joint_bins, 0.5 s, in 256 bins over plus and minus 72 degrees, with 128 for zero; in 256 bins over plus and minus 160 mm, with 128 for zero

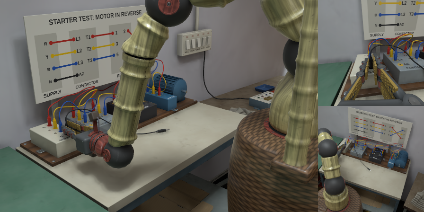R joints -40 33 63 70 -133 77 -9, 673 282 93, 99 -9 -7, -9 -100 0, 11. Torso joints 302. Base. Camera -239 847 561, 63 -69 -35, -74 -67 -1

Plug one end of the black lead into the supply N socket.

128 129 128 127 129 127 128 0 128 128 128 128
